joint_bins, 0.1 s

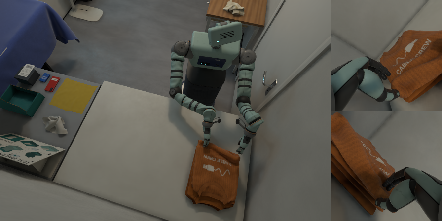R joints 76 14 -44 76 30 -93 88, 689 28 82, 38 -1 -93, 93 -2 38, 29, tips 13 19 104, 18 61 105, 3 61 105. L joints 78 15 15 73 47 -117 35, 716 210 183, 8 -1 -100, -99 14 -8, 35, tips 13 -16 105, 18 -63 105, 3 -63 106. Torso joints 156. Base. Camera 1067 -180 1315, -41 -6 -91, -17 99 1

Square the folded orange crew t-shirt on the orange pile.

128 128 128 128 128 128 128 114 128 129 128 128 127 128 128 127 128 128 128 128 128 128 128 128 110 128 128 128 128 128 128 128 128 128 128 128 128 128
